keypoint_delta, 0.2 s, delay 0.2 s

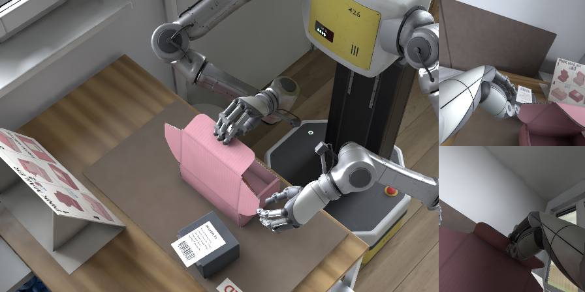R -34 1346 966, -67 31 -67, -22 -95 -23, 0, tips 18 45 133, 24 57 135, 5 58 135, -11 58 131. L 61 1388 796, -70 64 32, 45 5 89, 22, tips 15 -31 134, 25 -70 135, 6 -69 136, -11 -71 131. Base. Camera 1591, -3 82 57, 100 4 0

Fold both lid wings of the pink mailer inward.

R496541498496482494498481497t501511496i499494498m500496499r500498500 L500500500t500500499i500500500m500500500 B500500500
